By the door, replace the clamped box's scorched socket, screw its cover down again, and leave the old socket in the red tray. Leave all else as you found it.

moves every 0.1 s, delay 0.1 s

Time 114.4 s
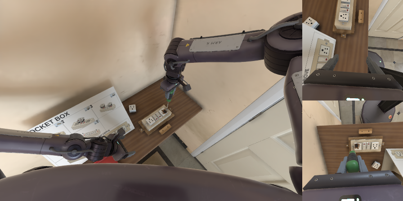C557 R526645352500600500431501428029e571537304 L472673294539587529560500420088e381569273 E504557

R501502498500442500500e498504501
R501502499500447500500e497504501
R501502498500466500500
hold
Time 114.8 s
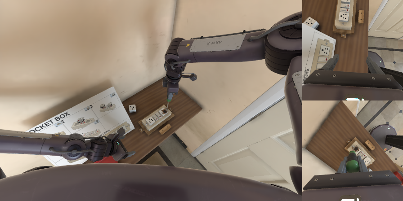C557 R527644352500600500502500400029e571537304 L472673294539587529560500420088e380569272 E504557

R501502498500497500500
hold
hold
R501498498
R501495498500504500500
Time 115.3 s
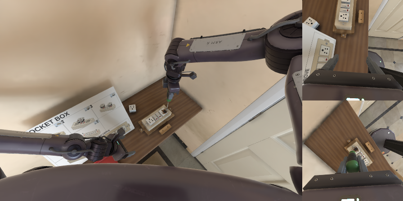C557 R526644352500600500507500400029e571536304 L472673294539587529560500420088e380569272 E504557

R501495499500524500500
R501497498500545500500
R501499498500554500500
R501499499500556500500
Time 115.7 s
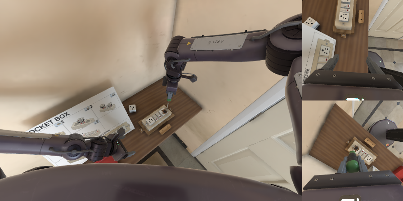C557 R526643352500600500472500404029e573538304 L472673294539587529560500420088e380569271 E504557

R501499499500556500500
R501499498501556500500
R500500497501556500500
R501499499500556500500e499507501
